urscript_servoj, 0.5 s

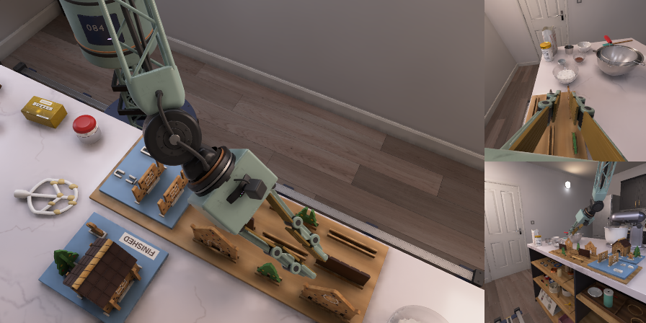R joints -21 54 84 -88 -29 76, 998 554 184, 38 66 -64, 75 -63 -20, 26. Torso joints 258. Base. Camera 1246 427 892, -55 2 -84, 4 100 0
servoj([-0.3744, 0.9441, 1.4628, -1.5413, -0.4985, 1.3258])
rq_move(218)
set_torso([0.258])
set_base([0.000, 0.000, 0.0000])

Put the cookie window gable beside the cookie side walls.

servoj([-0.4162, 1.0248, 1.2550, -1.8660, -0.4609, 1.4538])
set_base([0.000, 0.000, -0.0001])
